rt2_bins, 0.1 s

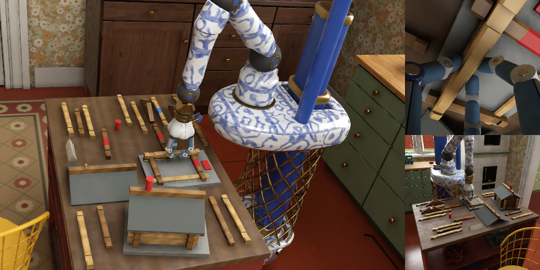R 356 86 44, 1 0 -100, -1 100 0, 19, tips 0 -23 146, 12 7 146, -14 7 145. Base. Camera 876 1330 1077, -36 -74 -57, -93 32 17

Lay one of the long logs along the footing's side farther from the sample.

0 128 128 128 128 128 128 248 128 127 128 126 129 127 129 129 127 128 128 128
